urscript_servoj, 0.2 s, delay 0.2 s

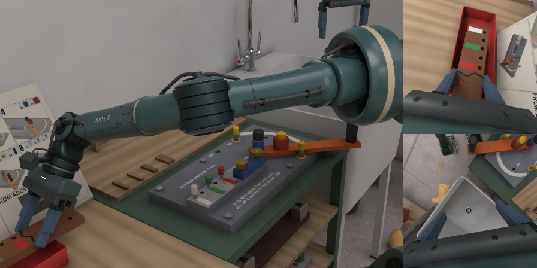R joints 116 9 -95 71 114 -97 63, 480 2 265, 0 0 -100, 0 100 0, 110. L joints 75 106 -99 67 63 -69 -84, 110 845 50, -34 51 -79, 83 56 1, 58. Torso joints 366. Base. Camera -681 700 581, 88 -21 -42, -26 -97 -5
servoj([2.0176, 0.1484, -1.6582, 1.2432, 1.9959, -1.6923, 1.1018]) # right
rq_move(0) # right
servoj([1.3163, 1.8566, -1.7299, 1.1657, 1.0989, -1.2107, -1.4634]) # left
rq_move(121) # left
set_torso([0.366])
set_base([0.000, 0.000, 0.0000])

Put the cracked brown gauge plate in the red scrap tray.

servoj([2.0164, 0.1519, -1.6588, 1.2467, 1.9955, -1.6914, 1.1019]) # right
servoj([1.3201, 1.7192, -1.8334, 0.7395, 1.2902, -1.0356, -1.7394]) # left
rq_move(144) # left
